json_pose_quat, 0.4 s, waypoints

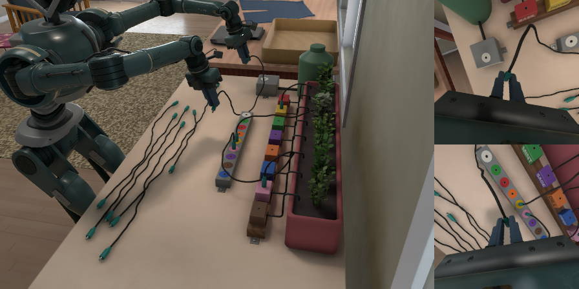R 545 15 168, 29 13 -95, 89 -41 21, 13. L 589 400 174, 31 7 -95, -48 -85 -22, 12. Base. Camera 846 -1152 780, -21 81 -54, 97 23 -3
{"right": {"position": [0.545, 0.015, 0.168], "rotation": [0.027, 0.825, 0.543, 0.156], "gripper": 0.013}, "left": {"position": [0.589, 0.400, 0.174], "rotation": [0.077, -0.951, 0.265, -0.141], "gripper": 0.012}, "base": [0.000, 0.000, 0.000]}

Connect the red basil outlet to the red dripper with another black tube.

{"right": {"position": [0.586, 0.051, 0.189], "rotation": [-0.065, 0.846, 0.429, 0.309], "gripper": 0.000}, "left": {"position": [0.674, 0.355, 0.208], "rotation": [0.039, -0.938, 0.141, -0.315], "gripper": 0.000}}
